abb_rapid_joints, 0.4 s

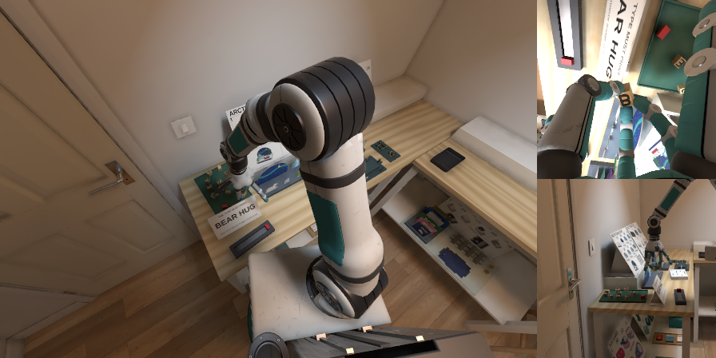R joints -30 23 120 0 37 44, 450 226 992, 0 0 -100, 97 -24 0, 21, tips 0 -19 146, 106 -34 136, 10 14 146, -11 16 147, -100 -33 139. Torso joints 768. Base. Camera 12 179 1703, 56 -8 -82, -13 -99 0
MoveAbsJ [-29.9,23.2,120.0,0.1,36.6,43.8], vmax, fine, tool0;
g_MoveTo 20.8;
Set_thumb [0.0,-18.8,146.4];
Set_index [105.6,-34.0,135.8];
Set_middle [10.1,13.8,146.2];
Set_ring [-11.3,15.6,146.9];
Set_little [-100.1,-32.8,139.2];
Set_torso [768.1];
Set_base [0.0,0.0,0.0];

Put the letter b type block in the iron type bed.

MoveAbsJ [-30.2,21.9,136.5,0.2,22.0,0.6], vmax, fine, tool0;
g_MoveTo 6.4;
Set_thumb [0.0,-14.3,144.7];
Set_index [105.7,-34.0,136.0];
Set_middle [9.1,12.5,145.2];
Set_ring [-8.3,11.1,144.3];
Set_little [-100.0,-32.8,139.3];
Set_base [-0.1,0.1,0.0];
